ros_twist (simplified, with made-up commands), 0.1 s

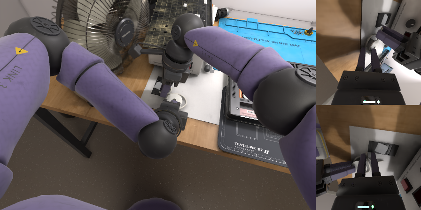R 424 85 26, -15 21 -97, 97 23 -10, 12. L 374 48 25, 77 -1 -64, 64 -1 77, 14. Camera 135 20 405, 52 15 -84, 27 -96 0

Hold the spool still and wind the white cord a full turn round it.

right_twist: {linear: {x: 0.004, y: -0.002, z: 0.041}, angular: {x: 0.00, y: 0.00, z: 0.00}}
right_gripper: {position: 0.019}
left_twist: {linear: {x: 0.000, y: 0.000, z: 0.000}, angular: {x: 0.00, y: 0.00, z: 0.00}}
left_gripper: {position: 0.012}
